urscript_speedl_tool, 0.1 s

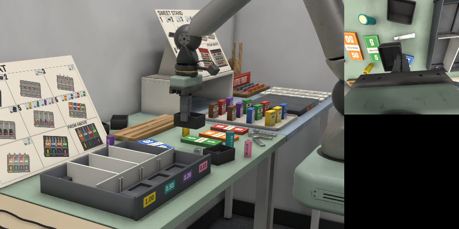R 44 306 1316, 0 100 0, -51 0 -86, 2. Base. Camera 415, 0 22 97, 100 -2 0

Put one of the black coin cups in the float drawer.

speedl(in_tool([0.097, 0.211, 0.000, 0.00, 0.00, 0.00]), a=5)
rq_move(255)
set_base([0.000, 0.000, 0.00])
